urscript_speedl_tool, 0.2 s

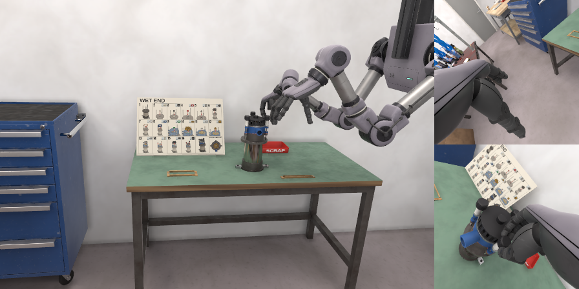R 266 367 1656, 0 100 0, -64 0 77, 22, tips 14 29 124, 22 66 126, 5 66 125, -12 43 56, -28 40 51. L 245 240 1047, 0 100 0, 100 0 6, 96, tips 15 12 123, 26 -105 124, 5 -106 125, -16 -106 122, -40 -102 103. Base. Camera 653, 1 30 95, 100 -4 0

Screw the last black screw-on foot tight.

speedl(in_tool([-0.005, 0.003, 0.001, -0.02, -0.01, -1.91]), a=5) # right
rq_move(194) # right
set_thumb([0.000, 0.000, 0.000]) # right
set_index([0.001, 0.005, -0.003]) # right
set_middle([0.000, 0.007, 0.001]) # right
set_ring([0.000, 0.000, 0.000]) # right
set_little([0.000, 0.000, 0.000]) # right
speedl(in_tool([0.000, 0.000, 0.000, 0.00, 0.00, 0.00]), a=5) # left
rq_move(0) # left
set_thumb([0.000, 0.000, 0.000]) # left
set_index([0.000, 0.000, 0.000]) # left
set_middle([0.000, 0.000, 0.000]) # left
set_ring([0.000, 0.000, 0.000]) # left
set_little([0.000, 0.000, 0.000]) # left
set_base([0.000, 0.000, 0.00])
